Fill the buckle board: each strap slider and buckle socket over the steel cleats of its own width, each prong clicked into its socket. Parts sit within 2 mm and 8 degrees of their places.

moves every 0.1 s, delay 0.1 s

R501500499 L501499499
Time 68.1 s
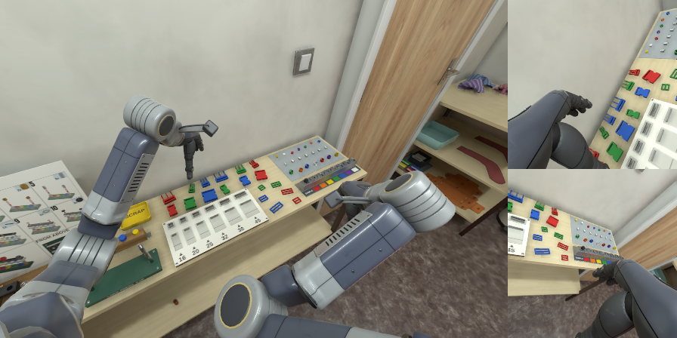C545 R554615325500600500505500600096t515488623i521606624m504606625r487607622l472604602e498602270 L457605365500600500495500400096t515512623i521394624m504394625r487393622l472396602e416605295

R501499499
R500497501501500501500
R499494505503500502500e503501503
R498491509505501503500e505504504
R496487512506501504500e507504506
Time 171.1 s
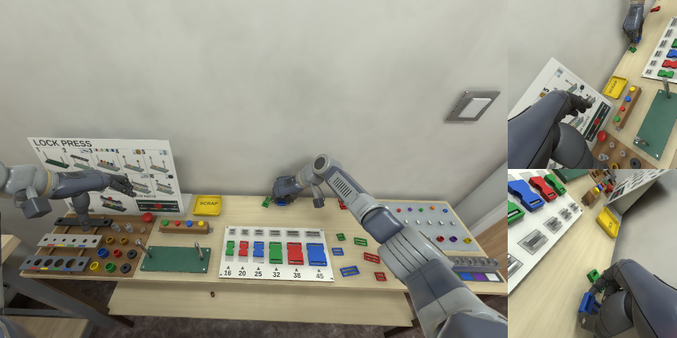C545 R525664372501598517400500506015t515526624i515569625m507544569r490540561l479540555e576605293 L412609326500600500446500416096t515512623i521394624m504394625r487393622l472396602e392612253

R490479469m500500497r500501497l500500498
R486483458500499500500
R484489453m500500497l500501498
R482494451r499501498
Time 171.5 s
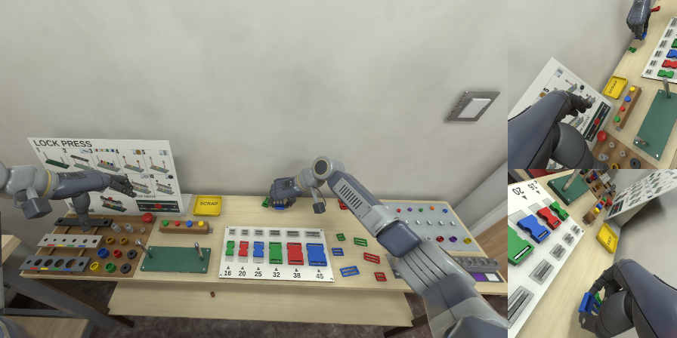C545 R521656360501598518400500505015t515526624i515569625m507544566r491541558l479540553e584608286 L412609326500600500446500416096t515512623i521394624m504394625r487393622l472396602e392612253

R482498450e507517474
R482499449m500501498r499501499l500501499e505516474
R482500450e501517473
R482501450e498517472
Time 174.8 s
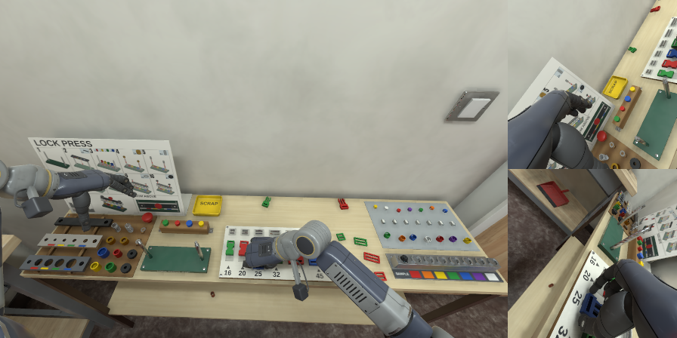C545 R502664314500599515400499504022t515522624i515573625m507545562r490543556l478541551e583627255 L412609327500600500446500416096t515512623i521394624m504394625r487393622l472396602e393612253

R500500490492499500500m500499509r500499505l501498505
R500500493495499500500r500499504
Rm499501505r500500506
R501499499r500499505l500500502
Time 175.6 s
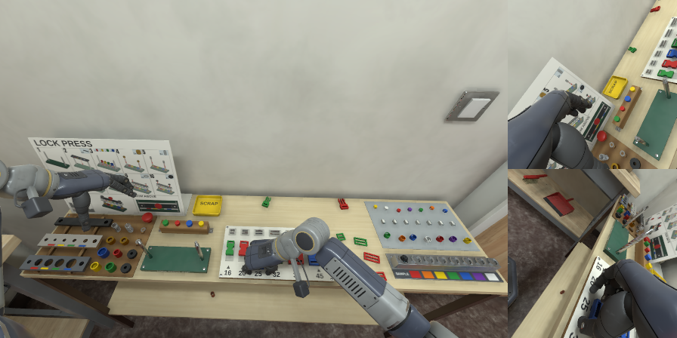C545 R502664310500600504400500503023t515521624i515573625m506544574r490540565l478539558e583627257 L412609327500600500446500416096t515512623i521394624m504394625r487393622l472396602e393612253

Rt500504500i500495500
R500499499499500500500t500504500i500495500
Rt500504500i500495500
R501499500499500501500t500504500i500495500
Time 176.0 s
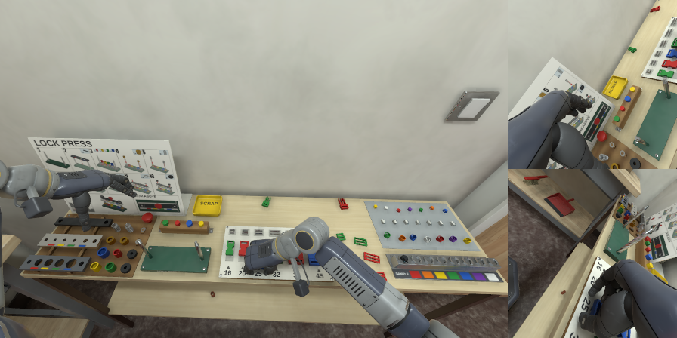C545 R502664309500600503400500503014t515526624i515567626m506543574r490540566l478539559e583626258 L412609327500600500446500416096t515512623i521394624m504394625r487393622l472396602e393612253

Rt500504500i500495500
R501500499499500500500t500504500i500495500
R501500499t499504500i500494500
R501499500499500500500t500504500i501495500
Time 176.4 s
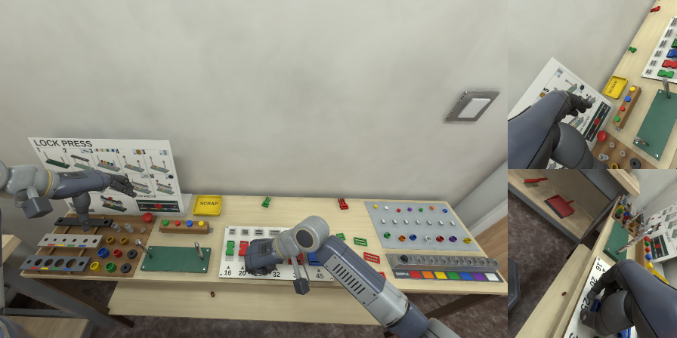C545 R502664310499600501400499503006t515531624i516561626m506544574r490540566l478539559e583626258 L412609327500600500446500416096t515512623i521394624m504394625r487393622l472396602e392612253

R501499500499500500500t500504500
R500500501t500504500i500498500
R501500505t500504499i500495499
R501500509t500502500i500499500
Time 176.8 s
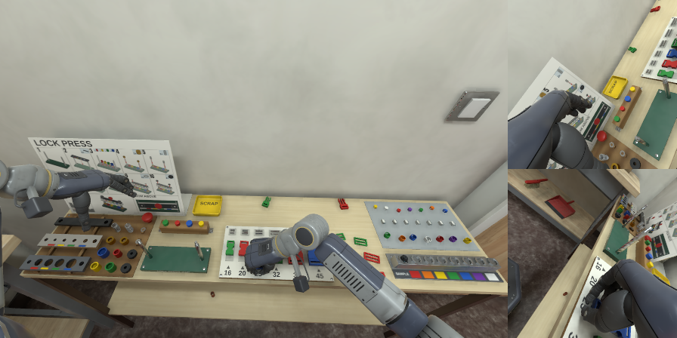C545 R502664310500600500400500503000t515536624i516556626m506544574r490540566l478539559e583626259 L412609327500600500446500416096t515512623i521394624m504394625r487393622l472396602e393612253

R501500511i500501500
R501499512
R501499511
R501499511
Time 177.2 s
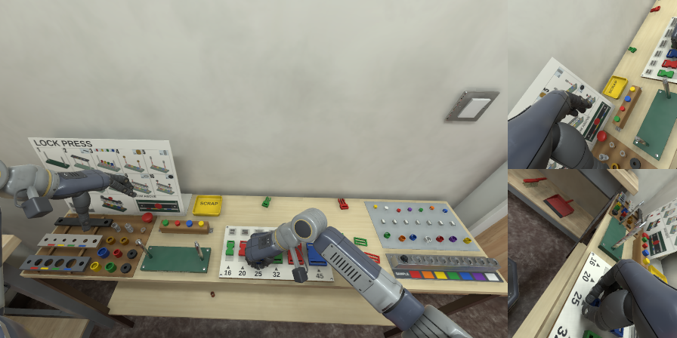C545 R502664315500600500400500503000t515538624i516555626m506544574r490540566l478539559e583624264 L412609327500600500446500416096t515512623i521394624m504394625r487393622l472396602e393612253

R502499510
R503499512t497500500
R503500513t495500500
R503500513
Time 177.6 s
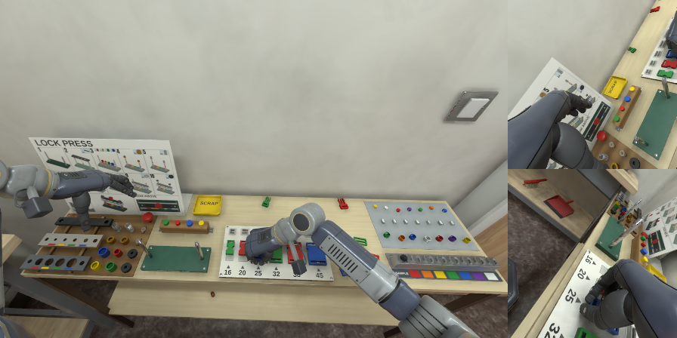C545 R502664318500600499400500502000t519538625i517555625m506544574r490540566l478539559e582623268 L412609327500600500446500416096t515512623i521394624m504394625r487393622l472396602e393612254

Rt493501499
R504499511t492501499
R503499507t491501499i498503501
R502499503t491502499
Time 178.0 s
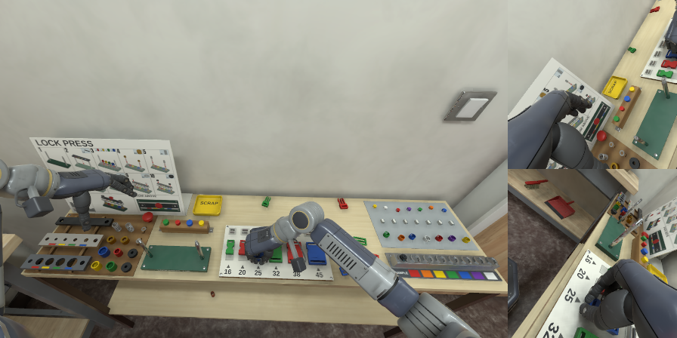C545 R502664319500600498400500502000t519537625i518554625m506544574r490540566l478539559e582623269 L412609327500600500446500416096t515512623i521394624m504394625r487393622l472396602e392612254

R502499499t490502499
R501499495i498503500
R501499492t491501499i498502500e503502493
R500499490i499501500
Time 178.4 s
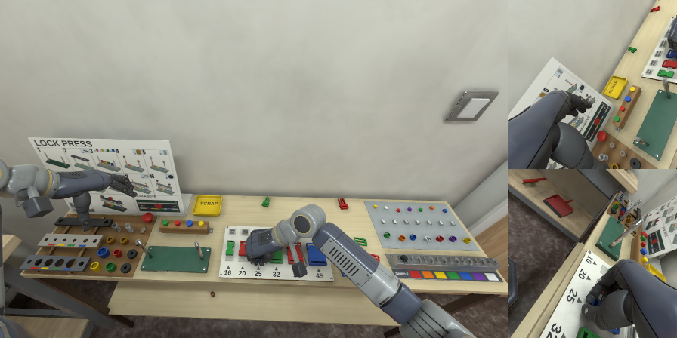C545 R502664316500600500400500503000t515538624i516556626m506544574r490540566l478539559e582624265 L412609327500600500446500416096t515512623i521394624m504394625r487393622l472396602e392612253

R500499492i500499500
Rt501500500
R501499498t505499501
Rt506499501
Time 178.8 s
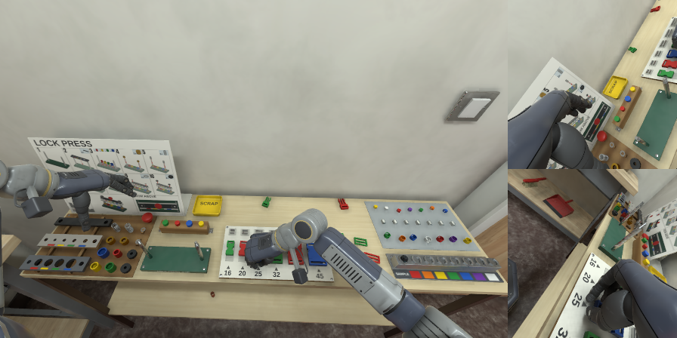C545 R502664314500600500400500504000t509539624i516557626m506544574r490540566l478539559e583625263 L412609327500600500446500416096t515512623i521394624m504394625r487393622l472396602e392612253

R501498499t505495501i500503500
R501493499t502488500i499512499
R502487500t501484500i499516500
R510483505501500500500
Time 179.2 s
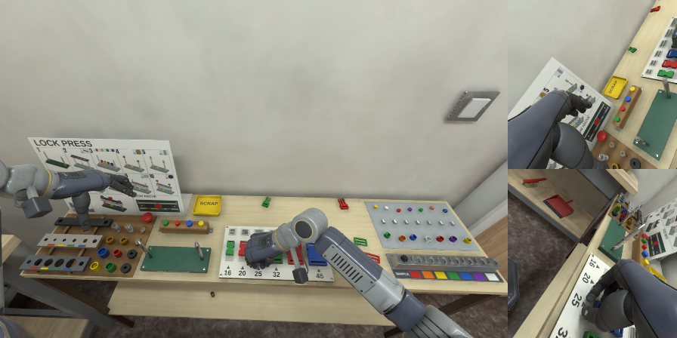C545 R502662314500600500400500504003t515534625i516560626m506544574r490540566l478539559e583624263 L412609327500600500446500416096t515512623i521394624m504394625r487393622l472396602e392612253

R521481513502500500500
R533485520503499500500
R541491526505498500500
R545497529505498500500
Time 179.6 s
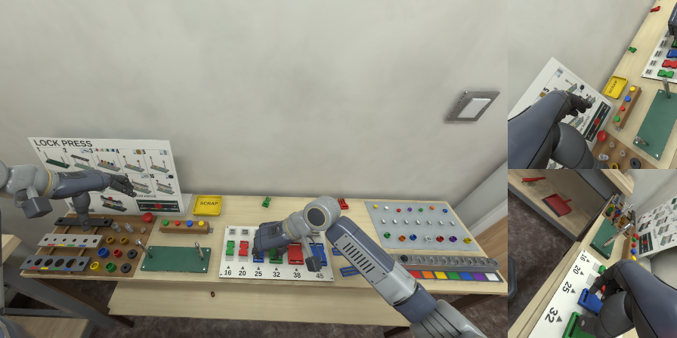C545 R511655319500600503400500503021t515522625i515572626m506544574r490540566l478539559e587621265 L412609327500600500446500416096t515512623i521394624m504394625r487393622l472396602e393612253

R546499529505498500500e516488503
R545500529505498500500
R545500529505498500500
R545500529505498500500
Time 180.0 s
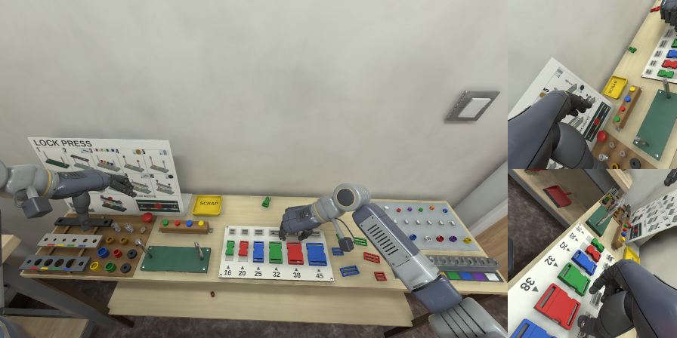C545 R531654333499599511400499500022t515521625i515572626m506544574r490540566l478539559e594617265 L412609327500600500446500416096t515512623i521394624m504394625r487393622l472396602e392612253

R545499529505499500500
R545500529505499499500
R545500529505498499500e508483514
R544499529505498500500e507482516
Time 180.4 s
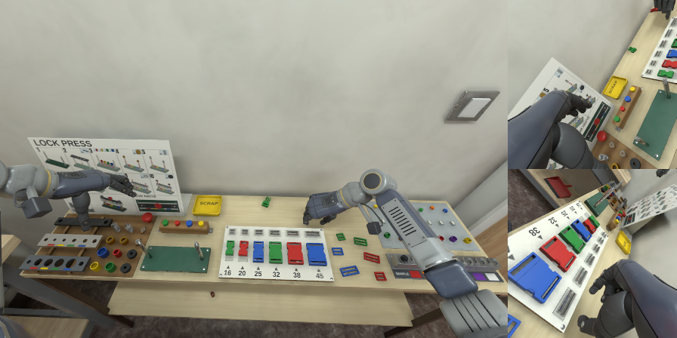C545 R551654346499598518400500497022t515521625i515572626m506544574r490540566l478539559e597612268 L412609327500600500446500416096t515512623i521394624m504394625r487393622l472396602e392612253

R544500529506498500500e504482518
R544502529506498500500e501482521
R544504528505499500500e498481524
R536509523504499500500e494483524
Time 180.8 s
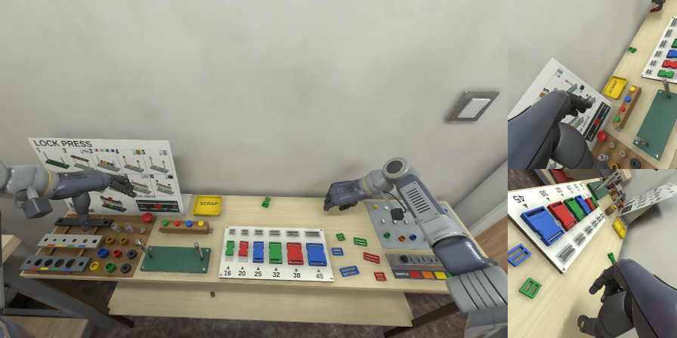C545 R570655360498597526400499494022t515521625i515572626m506544574r490540566l478539559e599604276 L412609327500600500446500416096t515512623i521394624m504394625r487393622l472396602e392612253

R527513517504499500500
R518513511
R511510505501500499500
R505505501
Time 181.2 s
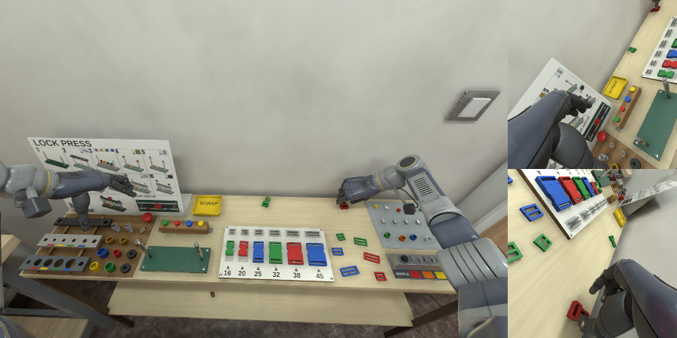C545 R583659368497595530400499493022t515521625i515572626m506544574r490540566l478539559e596598285 L412609326500600500446500416096t515512623i521394624m504394625r487393622l472396602e392612253

hold
hold
R500504499
R501508499500499500500
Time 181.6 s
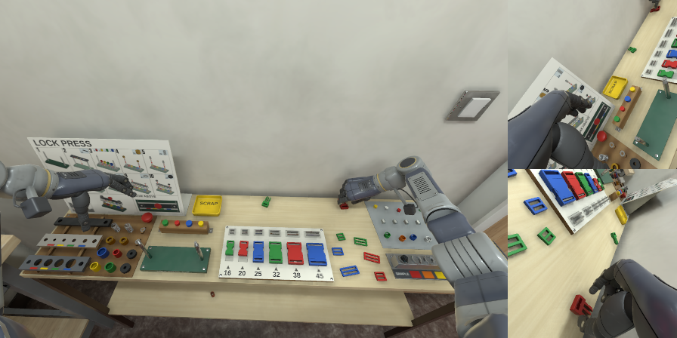C545 R584661369497595531400500493022t515521625i515572626m506544574r490540566l478539559e595597287 L412609326500600500446500416096t515512623i521394624m504394625r487393622l472396602e392612253

R500509499
R500508499
R500507499
R500504499
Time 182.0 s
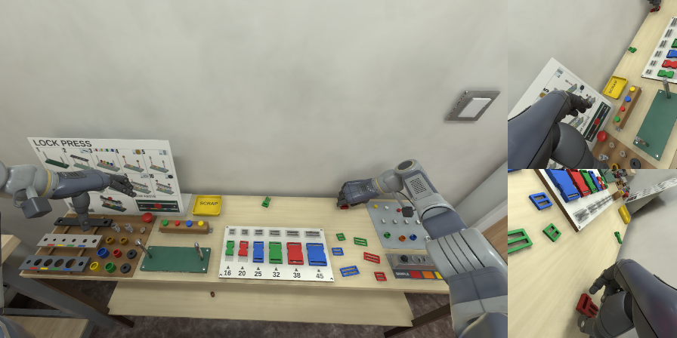C545 R584665369497595530400500492022t515521625i515572626m506544574r490540566l478539559e593597289 L412609326500600500446500416096t515512623i521394624m504394625r487393622l472396602e392612253

R500501498
R500500498
hold
hold
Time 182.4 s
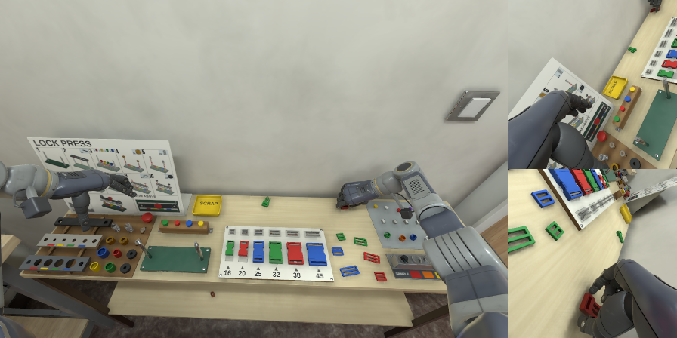C545 R584666369497595530400500492022t515521625i515572626m506544574r490540566l478539559e592597289 L412609326500600500446500416096t515512623i521394624m504394625r487393622l472396602e392612253

hold
hold
R499499499
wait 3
Rt500506500i500494500
hold
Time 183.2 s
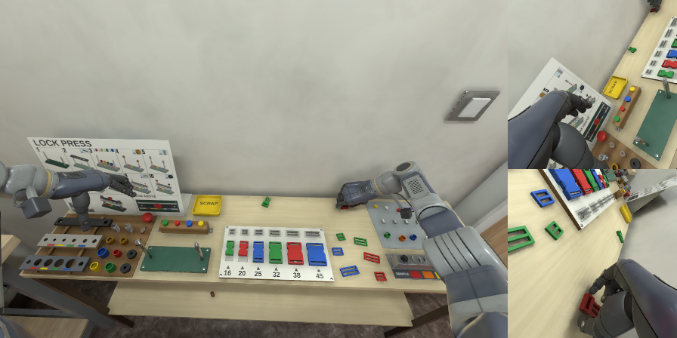C545 R584666369497595530400500492022t515521625i515572626m506544574r490540566l478539559e592597289 L412609326500600500446500416096t515512623i521394624m504394625r487393622l472396602e392612253

Rt500506500i500493500
Rt500505500i500493500
Rt500502499i500496499
R500499498t500508498i501491497m500500498r500500498l501500499
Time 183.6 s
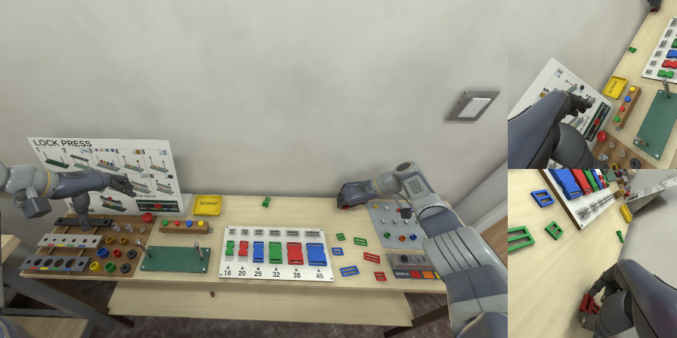C545 R584666369497595530400500492014t515526625i515567626m506544574r490540566l478539559e592597289 L412609326500600500446500416096t515512623i521394624m504394625r487393622l472396602e392612253

Rt501514496i502487495m500500497r500500497l501500497
Rt501516496i502486496m500500497
R500497499m500500497r500500497l501500497
R500494499m500500497r500500497
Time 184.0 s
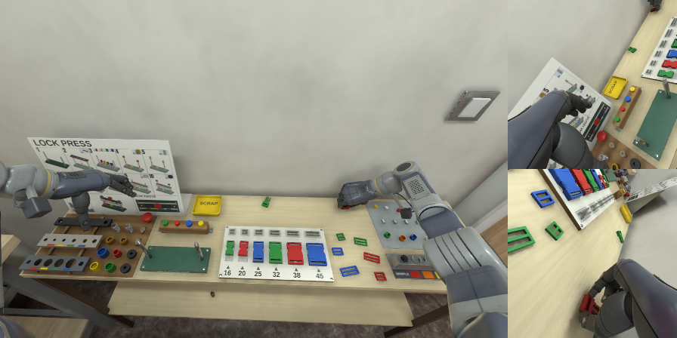C545 R584666369497595530400500492012t515527624i515565625m506544571r490540563l479539557e592597289 L412609326500600500446500416096t515512623i521394624m504394625r487393622l472396602e392612253

R497488497i502486496m500500497l501501498
R493482494m500500497r500500497l500500498
R485479489
R474479482500501500500t502515496m500500497r500501497l500500498
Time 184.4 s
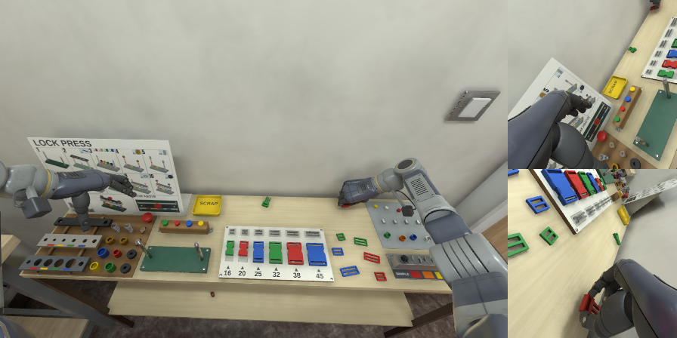C545 R583661368497595530400500492012t515527624i515565625m506544568r490540560l479540554e595598286 L412609326500600500446500416096t515512623i521394624m504394625r487393622l472396602e392612253

R464483476500502500500e511518470
R459488473m500500497r500501498l500501498e506518472
R456493473500501501500e500519476
R455497473500502501500e496519478
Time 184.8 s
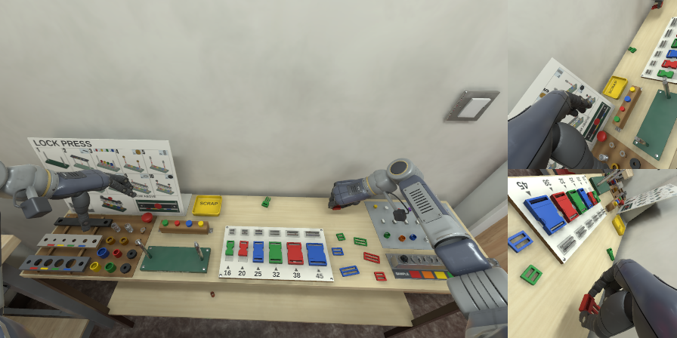C545 R569655359499595531400500494012t515527624i515565625m506544565r490541558l479540552e600606273 L412609326500600500446500416096t515512623i521394624m504394625r487393622l472396602e392612253

R456499472m500501499r499501499l500501499
R456499472500501500500
R456500472500501500500
R457500472500502501500r500502499l500501500
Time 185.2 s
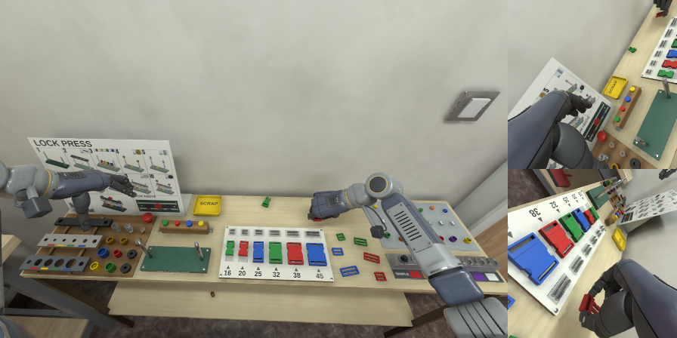C545 R549654347499595531400500496012t515527624i515565625m506545563r490542556l478541551e597615264 L412609327500600500446500416096t515512623i521394624m504394625r487393622l472396602e392612253

R457499472e489513488
R457499472500501500500e489511491
R457500472500501500500e487512492
R456500472500502501500e485512493
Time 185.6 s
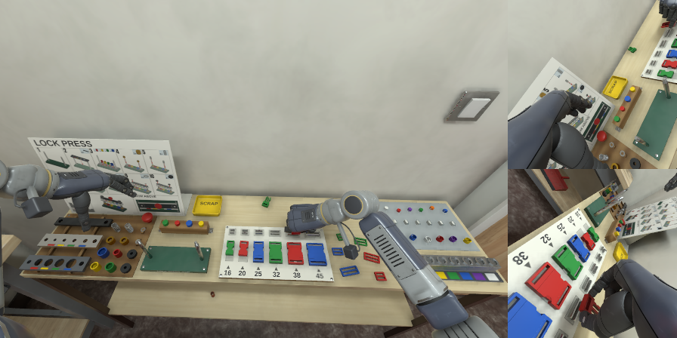C545 R529654336500595531400500499013t515527624i515565625m506545563r490543556l478542551e592621258 L412609327500600500446500416096t515512623i521394624m504394625r487393622l472396602e392612253

R457499472
R457499472500501500500
R457501472500502500500
R458503472
